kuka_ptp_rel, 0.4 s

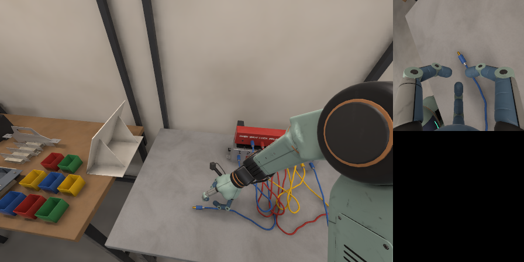R joints -11 25 124 56 41 22, 355 213 951, -11 55 -83, 46 -71 -53, 28, tips 0 -22 133, 19 11 133, -19 11 132. Torso joints 305. Base. Camera 53 222 1565, 75 11 -66, 14 -99 0

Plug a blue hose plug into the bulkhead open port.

PTP_REL {A1 0.65, A2 4.21, A3 2.48, A4 13.41, A5 -0.85, A6 4.26}
GRIP(27.9)
